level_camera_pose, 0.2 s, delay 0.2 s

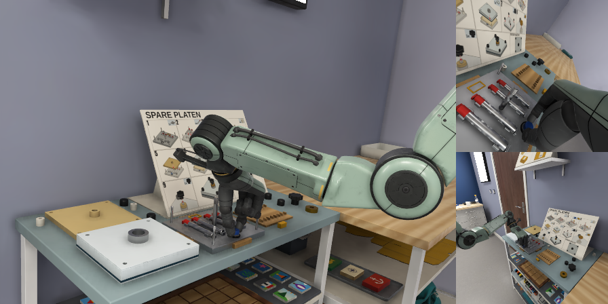R 49 341 848, 2 100 4, 63 -5 78, 4, tips 19 41 149, 21 73 150, 8 54 76, -14 52 67. Base. Camera 377, 2 19 98, 100 -9 0
R512585462502600504563495578004t500500500i500500500m500500500r500500500 B500500500

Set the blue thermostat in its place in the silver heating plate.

R512586462502600504563495578006t500498500i500501500
